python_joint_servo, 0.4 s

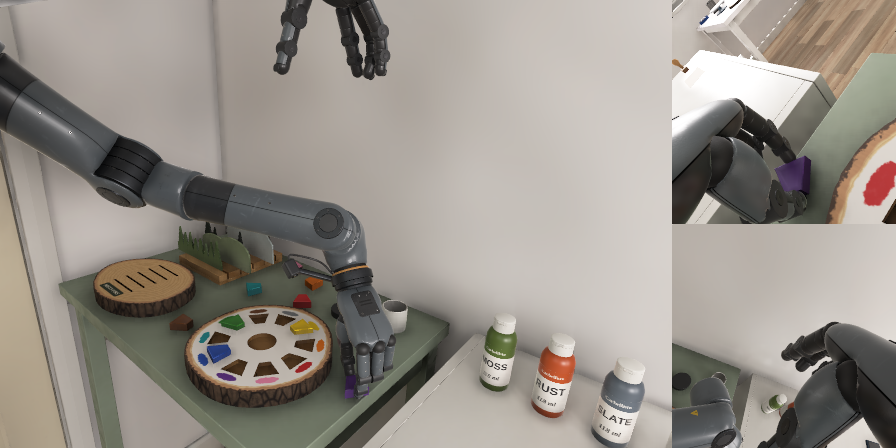R joints 84 51 -44 106 -114 102 -116, 505 -22 467, 0 0 -100, 100 0 0, 96, tips 17 -13 122, 29 106 123, 6 107 125, -18 107 121. L joints 45 13 -53 66 73 -61 -55, 537 -81 21, -1 1 -100, 12 99 1, 15, tips 17 -24 124, 25 -68 125, 6 -44 75, -13 -40 66. Torso joints 746. Camera 204 -500 453, 53 78 -33, 83 -55 3
right.servo_j([1.462, 0.887, -0.776, 1.853, -1.985, 1.783, -2.024])
right.gripper.move(0.096)
right.move_thumb(0.017, -0.013, 0.122)
right.move_index(0.029, 0.106, 0.123)
right.move_middle(0.006, 0.107, 0.125)
right.move_ring(-0.018, 0.107, 0.121)
left.servo_j([0.784, 0.219, -0.932, 1.152, 1.279, -1.071, -0.965])
left.gripper.move(0.015)
left.move_thumb(0.017, -0.024, 0.124)
left.move_index(0.025, -0.068, 0.125)
left.move_middle(0.006, -0.044, 0.075)
left.move_ring(-0.013, -0.040, 0.066)
torso.move(0.746)

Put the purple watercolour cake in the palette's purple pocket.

right.servo_j([1.463, 0.886, -0.776, 1.853, -1.985, 1.784, -2.023])
left.servo_j([0.777, 0.258, -0.924, 1.238, 1.276, -1.108, -0.933])
left.gripper.move(0.001)
left.move_thumb(0.018, -0.037, 0.120)
left.move_index(0.024, -0.056, 0.121)
left.move_middle(0.006, -0.044, 0.070)
left.move_ring(-0.013, -0.040, 0.062)
